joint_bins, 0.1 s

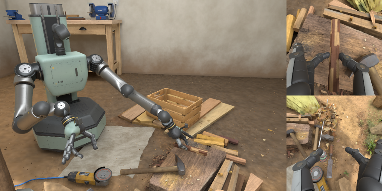R joints 46 18 -19 92 -68 -63 164, 745 -140 372, 74 16 -65, 27 -96 7, 60, tips 0 -40 145, 23 103 129, 0 37 146, -23 103 129. L joints 54 20 -23 34 -10 -47 137, 841 445 173, 57 32 -76, 49 -87 0, 20, tips 0 20 144, 23 -88 141, 0 -18 145, -23 -88 141. Torso joints 77. Camera 1431 -366 922, -72 57 -39, 62 78 0

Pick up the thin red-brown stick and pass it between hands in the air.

128 128 129 128 127 128 128 122 128 128 128 128 128 128 128 128 128 128 128 128 127 128 129 130 129 128 127 11 128 128 128 128 128 128 128 128 128 128 128 128 128
